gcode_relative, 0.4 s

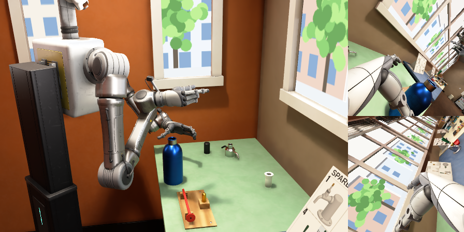R 393 -362 1254, 92 -36 17, -36 -93 0, 71, tips 9 -10 133, 17 108 136, 7 47 80, -10 43 72. L 492 -116 945, -79 -58 -21, -58 81 -8, 104, tips 6 39 115, 25 -142 112, 7 -142 112, -11 -143 108. Base. Camera -555 -1196 1564, 66 68 -32, 71 -70 -3

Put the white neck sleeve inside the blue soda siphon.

T1 G91 G1 X0.0 Y0.0 Z0.0 A0.0 B0.0 C0.0 S71.5
T2 G91 G1 X4.3 Y4.4 Z-16.1 A1.6 B3.6 C3.1 S103.7
